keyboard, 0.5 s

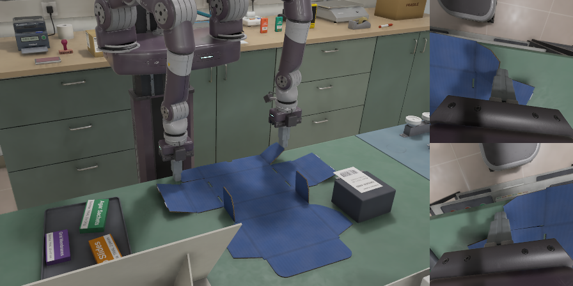R -113 677 1069, -1 100 -1, 93 1 37, 0. L 233 629 1205, 2 100 0, 93 -2 37, 0. Base. Camera 689, 0 46 89, 100 -1 0

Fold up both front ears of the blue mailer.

R> a1 L> a74 f10 s30
